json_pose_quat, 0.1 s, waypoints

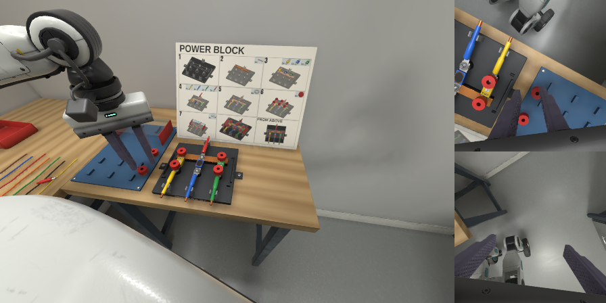R 331 -328 186, 0 0 -100, -36 -93 0, 128. L 283 346 63, -1 1 -100, -79 61 1, 34. Base. Camera 143 35 364, 63 30 -71, 43 -90 0
{"right": {"position": [0.331, -0.328, 0.186], "rotation": [0.000, 0.983, -0.185, 0.001], "gripper": 0.128}, "left": {"position": [0.283, 0.346, 0.063], "rotation": [0.001, 0.443, -0.896, -0.004], "gripper": 0.034}, "base": [0.000, 0.000, 0.000]}

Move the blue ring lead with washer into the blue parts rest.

{"right": {"position": [0.331, -0.328, 0.185], "rotation": [0.000, 0.983, -0.185, 0.000]}, "left": {"position": [0.296, 0.277, 0.074], "rotation": [0.002, 0.295, -0.956, 0.000], "gripper": 0.026}, "base": [0.000, 0.000, -0.001]}
